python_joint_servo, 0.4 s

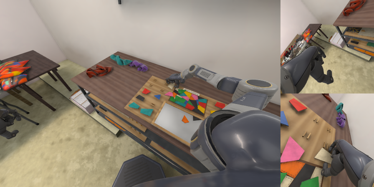R joints 68 84 -108 56 126 -45 -58, 558 -475 848, 2 -4 -100, 88 47 0, 29, tips 16 17 107, 16 77 107, 6 43 74, -10 40 66, -21 39 60. L joints 95 94 -84 109 79 -61 30, 433 420 1012, 0 0 -100, -98 -20 0, 31, tips 15 -15 108, 16 -79 109, 6 -43 74, -10 -40 66, -21 -39 59. Torso joints 559. Base. Camera 106 -26 1417, 61 -22 -76, -34 -94 0
right.servo_j([1.181, 1.461, -1.884, 0.970, 2.194, -0.779, -1.013])
right.gripper.move(0.029)
right.move_thumb(0.016, 0.017, 0.107)
right.move_index(0.016, 0.077, 0.107)
right.move_middle(0.006, 0.043, 0.074)
right.move_ring(-0.010, 0.040, 0.066)
right.move_little(-0.021, 0.039, 0.060)
left.servo_j([1.666, 1.643, -1.465, 1.908, 1.374, -1.072, 0.516])
left.gripper.move(0.031)
left.move_thumb(0.015, -0.015, 0.108)
left.move_index(0.016, -0.079, 0.109)
left.move_middle(0.006, -0.043, 0.074)
left.move_ring(-0.010, -0.040, 0.066)
left.move_little(-0.021, -0.039, 0.059)
torso.move(0.559)
base.move(0.000, 0.000, 0.000)

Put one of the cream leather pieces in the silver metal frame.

right.servo_j([1.179, 1.457, -1.883, 0.965, 2.193, -0.779, -1.016])
right.gripper.move(0.023)
right.move_thumb(0.017, 0.021, 0.107)
right.move_index(0.016, 0.073, 0.108)
left.servo_j([1.665, 1.643, -1.465, 1.908, 1.374, -1.072, 0.517])
left.move_thumb(0.015, -0.015, 0.109)
left.move_index(0.016, -0.078, 0.109)
left.move_middle(0.007, -0.043, 0.075)
